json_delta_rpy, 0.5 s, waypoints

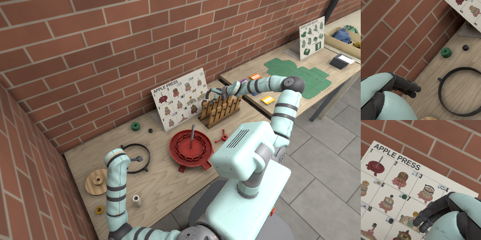R 497 -458 236, 24 31 -92, 95 -28 16, 24, tips 13 21 104, 18 58 106, 3 58 105. L 527 168 270, -3 -4 -100, -94 34 1, 81, tips 13 10 103, 18 -89 104, 3 -90 105. Base. Camera 63 346 1092, 41 -50 -76, -75 -66 3

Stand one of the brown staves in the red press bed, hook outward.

{"right": {"position": {"x": -36.6, "y": -14.3, "z": -19.2}, "rotation": {"roll": -1.7, "pitch": 9.9, "yaw": 3.1}, "thumb": {"thumb_x": 0.0, "thumb_y": 0.6, "thumb_z": -0.1}, "index": {"index_x": 0.0, "index_y": -0.5, "index_z": -0.3}, "middle": {"middle_x": 0.0, "middle_y": -0.2, "middle_z": -0.4}}, "left": {"position": {"x": 0.1, "y": 0.2, "z": 0.0}}, "base": {"forward": 0.0, "left": -0.1, "turn_left": 0.0}}
